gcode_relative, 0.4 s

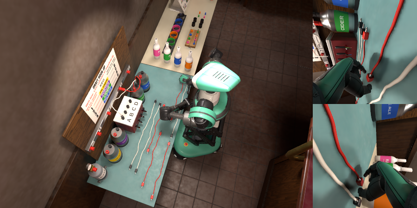R 282 -371 25, 0 -71 -71, 100 -1 0, 22, tips 15 21 124, 15 74 125, 6 43 74, -10 41 66, -21 39 60. L 280 83 26, 1 71 -70, -100 0 -1, 23, tips 15 -20 124, 15 -73 125, 6 -44 74, -10 -40 66, -21 -40 60. Base. Camera 100 830 1857, 18 -41 -89, -95 -32 -4

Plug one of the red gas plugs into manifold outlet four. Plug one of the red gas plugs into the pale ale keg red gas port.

T1 G91 G1 X0.1 Y0.0 Z-7.3 A0.0 B0.0 C0.0 S15.0
T1 M100 (thumb) 0.2 3.4 0.1
T1 M100 (index) 0.2 -4.5 0.1
T2 G91 G1 X0.1 Y0.0 Z-7.6 A0.0 B0.0 C0.0 S15.1
T2 M100 (thumb) 0.2 -4.1 0.1
T2 M100 (index) 0.3 5.7 0.1
